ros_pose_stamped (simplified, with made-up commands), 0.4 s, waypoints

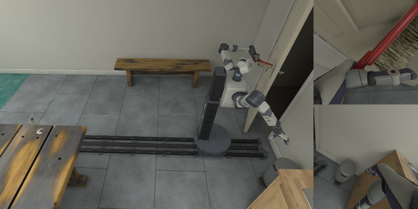R 372 -458 171, 0 0 -100, 100 0 0, 96, tips 15 -12 123, 21 106 124, 4 106 125, -13 107 122, -28 104 102. L 421 600 221, 0 -11 -99, -91 -42 5, 28, tips 113 7 64, 18 -35 72, 4 -36 68, -6 -33 64, -18 -31 63. Base. Camera -513 -1491 1523, -8 70 -71, 99 11 -1
right_pose: {position: {x: 0.3722, y: -0.4582, z: 0.1714}, orientation: {x: 0.707, y: 0.707, z: 0.000, w: 0.000}}
right_gripper: {position: 0.0960}
right_thumb: {thumb_x: 0.0149, thumb_y: -0.0120, thumb_z: 0.1231}
right_index: {index_x: 0.0211, index_y: 0.1056, index_z: 0.1242}
right_middle: {middle_x: 0.0039, middle_y: 0.1063, middle_z: 0.1253}
right_ring: {ring_x: -0.0126, ring_y: 0.1067, ring_z: 0.1216}
right_little: {little_x: -0.0281, little_y: 0.1044, little_z: 0.1022}
left_pose: {position: {x: 0.4211, y: 0.6004, z: 0.2208}, orientation: {x: 0.843, y: -0.535, z: 0.031, w: 0.046}}
left_gripper: {position: 0.0276}
left_thumb: {thumb_x: 0.1130, thumb_y: 0.0069, thumb_z: 0.0641}
left_index: {index_x: 0.0183, index_y: -0.0351, index_z: 0.0718}
left_middle: {middle_x: 0.0040, middle_y: -0.0364, middle_z: 0.0676}
left_ring: {ring_x: -0.0064, ring_y: -0.0329, ring_z: 0.0637}
left_little: {little_x: -0.0184, little_y: -0.0311, little_z: 0.0630}
base: {forward: 0.0000, left: 0.0000, turn_left: 0.000}

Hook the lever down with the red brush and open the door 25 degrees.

right_pose: {position: {x: 0.3722, y: -0.4588, z: 0.1710}, orientation: {x: 0.707, y: 0.707, z: 0.000, w: 0.000}}
left_pose: {position: {x: 0.4309, y: 0.6079, z: 0.2722}, orientation: {x: 0.854, y: -0.512, z: 0.042, w: -0.075}}
left_gripper: {position: 0.0271}
left_thumb: {thumb_x: 0.1128, thumb_y: 0.0066, thumb_z: 0.0645}
left_index: {index_x: 0.0182, index_y: -0.0351, index_z: 0.0717}
left_middle: {middle_x: 0.0043, middle_y: -0.0354, middle_z: 0.0678}
left_ring: {ring_x: -0.0070, ring_y: -0.0342, ring_z: 0.0617}
left_little: {little_x: -0.0196, little_y: -0.0322, little_z: 0.0591}
base: {forward: 0.0001, left: -0.0002, turn_left: 0.000}
